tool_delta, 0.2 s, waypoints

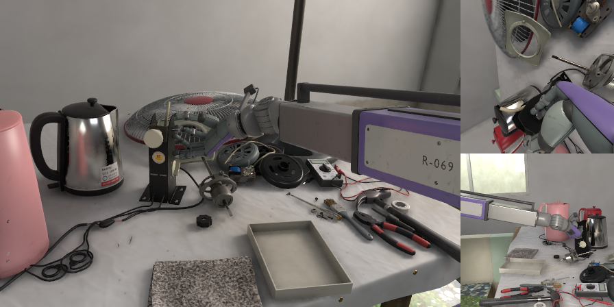R -102 371 998, -99 -14 3, -12 89 44, 38, tips 10 8 123, 21 56 121, 0 65 121, -14 111 117, -28 102 98. Camera 560, 2 40 92, 100 -5 0

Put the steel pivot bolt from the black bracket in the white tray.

R500499500500500500485t505509500i500492498m500495500r500500501
